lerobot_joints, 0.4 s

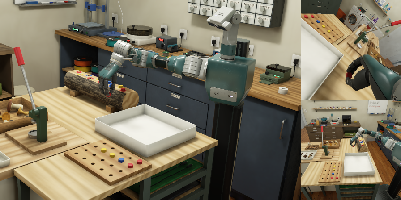R joints 113 104 -92 117 79 -78 24, 400 -458 149, -1 -1 -100, 98 -20 -1, 14, tips 15 31 124, 24 59 125, 6 61 125, -10 42 57, -21 42 52. Torso joints 615. Base. Camera 1965 556 800, -84 -42 -34, -47 88 6
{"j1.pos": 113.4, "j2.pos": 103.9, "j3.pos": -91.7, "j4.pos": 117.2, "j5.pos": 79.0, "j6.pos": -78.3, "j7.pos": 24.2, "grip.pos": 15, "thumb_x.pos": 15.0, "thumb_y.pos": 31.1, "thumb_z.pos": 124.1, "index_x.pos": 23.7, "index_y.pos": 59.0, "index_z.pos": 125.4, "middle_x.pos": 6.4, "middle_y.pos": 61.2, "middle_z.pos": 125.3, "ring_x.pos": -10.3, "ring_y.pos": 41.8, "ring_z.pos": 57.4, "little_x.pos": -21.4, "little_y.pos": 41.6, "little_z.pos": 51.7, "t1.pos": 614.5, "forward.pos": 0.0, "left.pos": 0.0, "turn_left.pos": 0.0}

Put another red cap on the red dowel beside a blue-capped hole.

{"j1.pos": 117.4, "j2.pos": 115.8, "j3.pos": -86.6, "j4.pos": 112.4, "j5.pos": 84.5, "j6.pos": -84.5, "j7.pos": 6.2, "grip.pos": 0, "thumb_x.pos": 15.3, "thumb_y.pos": 37.8, "thumb_z.pos": 122.5, "index_x.pos": 23.0, "index_y.pos": 55.5, "index_z.pos": 124.4, "middle_x.pos": 6.2, "middle_y.pos": 57.4, "middle_z.pos": 124.5, "ring_x.pos": -10.5, "ring_y.pos": 42.0, "ring_z.pos": 57.2, "little_x.pos": -21.0, "little_y.pos": 41.6, "little_z.pos": 51.6, "t1.pos": 614.2, "forward.pos": -0.1, "left.pos": 0.0, "turn_left.pos": 0.0}
